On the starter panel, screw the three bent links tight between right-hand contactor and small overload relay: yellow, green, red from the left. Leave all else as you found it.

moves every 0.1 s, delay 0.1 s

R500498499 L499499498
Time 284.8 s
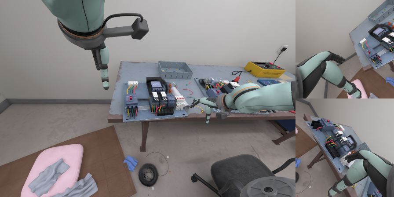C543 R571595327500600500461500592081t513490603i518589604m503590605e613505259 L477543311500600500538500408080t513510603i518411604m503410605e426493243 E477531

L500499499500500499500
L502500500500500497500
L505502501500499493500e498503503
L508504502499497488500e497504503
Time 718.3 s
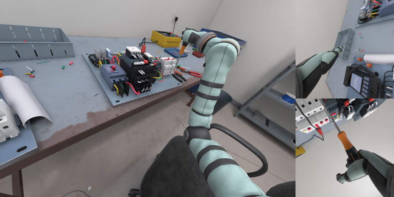C541 R558518382531488594405504532000t513524604i519534555m501533555e570582297 L412523295477596485527492404024t547413563i522379581m504374589e401514220 E472515

R533530525479516518500e484491505
R532535522478515518500e487489505
R530538517477515519500e489490504
R527541512477515519500e490490504
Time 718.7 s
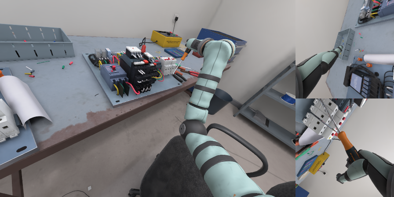C541 R572535392549528583415492552000t513524604i519534555m501533555e564577299 L412523295477596485527492404024t547413563i522379581m504374589e401514220 E472515

R521543506478514518500e489492503
R517544500478514518500
R513545494478515518500
R508543489479514517500
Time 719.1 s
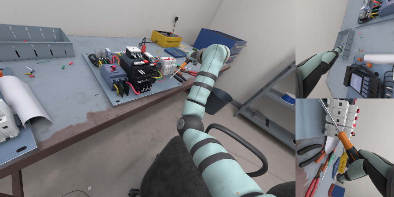C541 R580556392551565557431492572000t513524604i519534555m501533555e560575300 L412523295477596485527492404024t547413563i522379581m504374589e401514220 E472515

R500533486483511514500
R491523484487508510500
R487515484490506507500
R485512484492505506500
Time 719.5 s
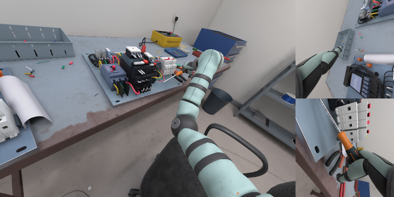C541 R578569386544583535442497581000t513524604i519534555m501533555e554576299 L412523295477596485527492404024t547413563i522379581m504374589e401514220 E472515

R484510484493504506500
R485510485494504505500
R491505490496503503500
hold
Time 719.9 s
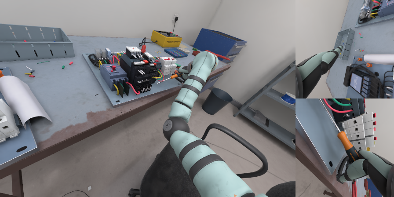C541 R572574380540588526447500585000t513524604i519534555m501533555e548578297 L412523295477596485527492404024t547413563i522379581m504374589e401514220 E472515

R500498499
hold
hold
hold
Ri500497506m501499510
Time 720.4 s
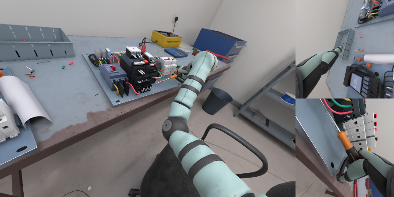C541 R572574380540588525447500585000t513524604i519534555m501533555e548578297 L412523295477596485527492404024t547413563i522379581m504374589e401514220 E472515

Ri500498507m502502513
Rt500501500i500499508m502504515
Ri500499508m502507515
Ri500498507m500502510
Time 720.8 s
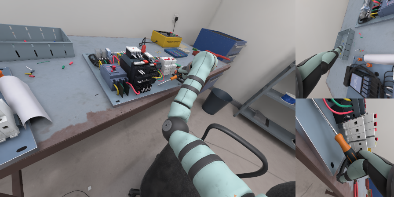C541 R572574380540588525447500585000t513524604i519532565m504535572e548578297 L412523295477596485527492404024t547413563i522379581m504374589e401514220 E472515

Ri500497505m499495504
Ri500495503m499492501
Rt500499500i499494502m499493499
Ri499494501
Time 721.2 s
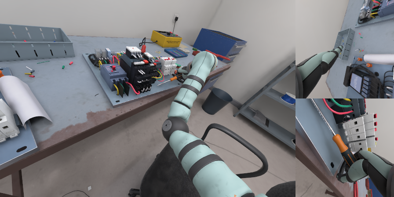C541 R572574380540588525447500585000t513525604i518527571m503530577e548578297 L412523295477596485527492404024t547413563i522379581m504374589e401514220 E472515

Ri499498505
Ri499502509m500500499
Ri499506512m500500499
Ri500506511
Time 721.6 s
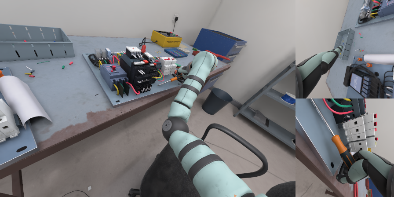C541 R572574380540588525447500585000t512523604i517527580m502528576e548578297 L412523295477596485527492404024t547413563i522379581m504374589e401514220 E472515

Ri500503508
Ri500500502
hold
Rm500499500
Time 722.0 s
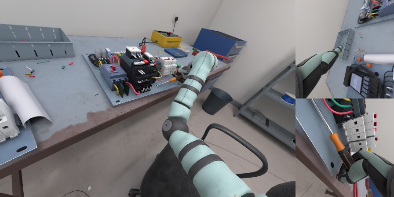C541 R572574380540588525447500585000t513524604i517530586m502528576e548578297 L412523295477596485527492404024t547413563i522379581m504374589e401514220 E472515

Ri500499499
R500498499500500501500
R499498499498500504500m500500499
R498497499496500506500
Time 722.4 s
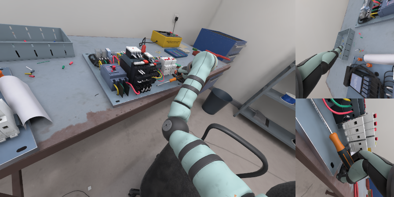C541 R572574380538590524447500585000t513524604i517529585m502528576e547577298 L412523295477596485527492404024t547413563i522379581m504374589e401514220 E472515

R498497499495500507500m500501499
R498498499495500507500
R497497499496499507500m500501501
R498497499497500506500
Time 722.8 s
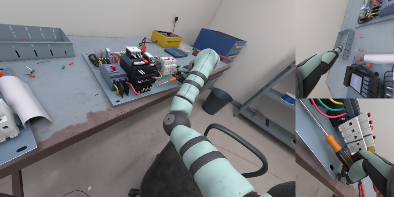C541 R570574380528594517446500584000t513524604i517529585m502528575e547571300 L412523295477596485527492404024t547413563i522379581m504374589e401514220 E472515

R499497498498500503500i501499499
hold
Ri501499499m500499500
hold
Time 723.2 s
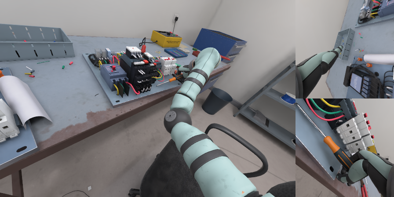C541 R570574380525596516446500584000t513524604i518528585m502529576e547570300 L412523295477596485527492404024t547413563i522379581m504374589e401514220 E472515

Ri499503507m502503510
Ri499504507
Ri499505508m501504510
Ri500507508m500502507
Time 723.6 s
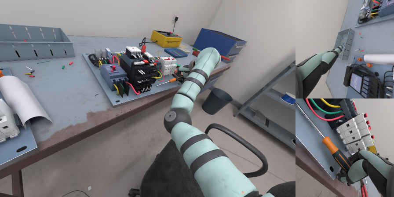C541 R570574380525595516446500584000t513524604i517532592m504531586e547570300 L412523295477596485527492404024t547413563i522379581m504374589e401514220 E472515

Rm500501504
Ri500505505
Ri500504504
Ri500503504
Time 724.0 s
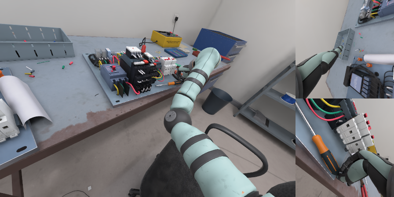C541 R570574380525595516446500584000t513524604i517539599m504532590e547570300 L412523295477596485527492404024t547413563i522379581m504374589e401514220 E472515

hold
hold
hold
R502488500t500498500i501516503m499522515
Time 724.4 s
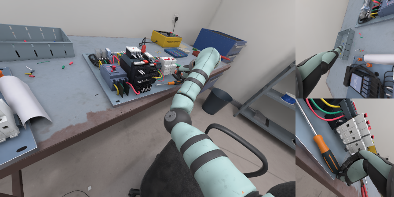C541 R570574380525595516446500584000t513524604i517540602m504532590e547570300 L412523295477596485527492404024t547413563i522379581m504374589e401514220 E472515

R505477500t500493500i501521503m499524513
R508470494t500488500i501524502m499531511
R511465488t500486500i500518501m500522504
R512463484m500515502
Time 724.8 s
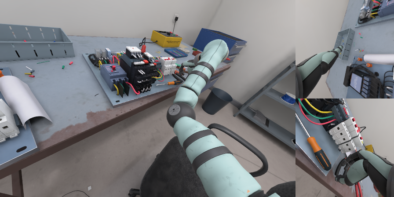C541 R573563378525595516446500584038t513514605i518565605m503563605e547561302 L412523295477596485527492404024t547413563i522379581m504374589e401514220 E472515

R513462482
R514462482
R513464483
R508477489
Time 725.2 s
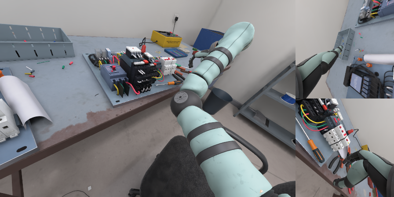C541 R579547371525595516446500584050t512508604i517570606m503570605e546549303 L412523295477596485527492404024t547413563i522379581m504374589e401514220 E472515

R503491495
hold
hold
hold
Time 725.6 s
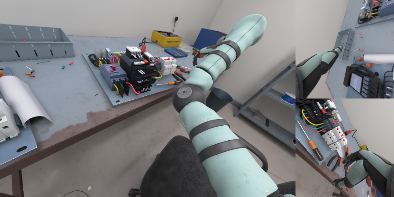C541 R580545370525595516446500584050t512508604i517570606m503570605e546548303 L412523295477596485527492404024t547413563i522379581m504374589e401514220 E472515

hold
hold
hold
hold
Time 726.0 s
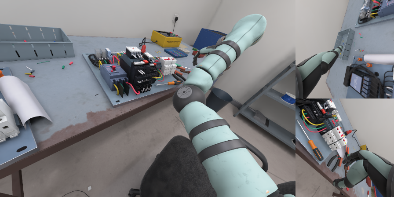C541 R580545370525595516446500584050t512508604i517570606m503570605e546548303 L412523295477596485527492404024t547413563i522379581m504374589e401514220 E472515

hold
hold
hold
hold
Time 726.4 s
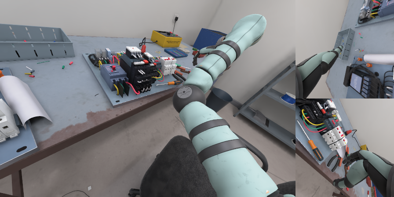C541 R580545370525595516446500584050t512508604i517570606m503570605e546548303 L412523295477596485527492404024t547413563i522379581m504374589e401514220 E472515

done
